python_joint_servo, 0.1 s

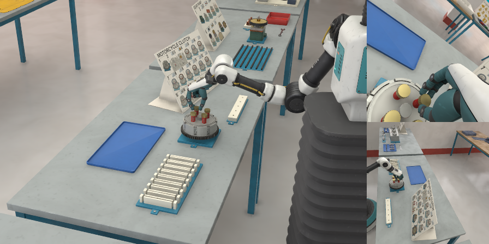R joints 19 14 93 1 -77 21, 534 -347 129, 0 1 -100, 94 -35 0, 16, tips 14 29 124, 25 59 126, 6 62 126, -10 40 59, -21 40 53. Torso joints 449. Base. Camera 482 1543 1054, 5 -88 -47, -100 -6 1
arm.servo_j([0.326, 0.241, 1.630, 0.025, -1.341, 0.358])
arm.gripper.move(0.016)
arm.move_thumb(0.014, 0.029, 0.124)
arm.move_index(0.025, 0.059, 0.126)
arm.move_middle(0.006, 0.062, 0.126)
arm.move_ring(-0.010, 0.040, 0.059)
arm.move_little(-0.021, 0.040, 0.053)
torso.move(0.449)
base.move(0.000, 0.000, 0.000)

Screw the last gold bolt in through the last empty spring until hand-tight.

arm.servo_j([0.407, 0.098, 1.485, -0.390, -1.455, 0.820])
arm.gripper.move(0.001)
arm.move_thumb(0.018, 0.049, 0.117)
arm.move_index(0.022, 0.047, 0.122)
arm.move_middle(0.006, 0.050, 0.120)
arm.move_ring(-0.010, 0.041, 0.057)
arm.move_little(-0.021, 0.041, 0.052)
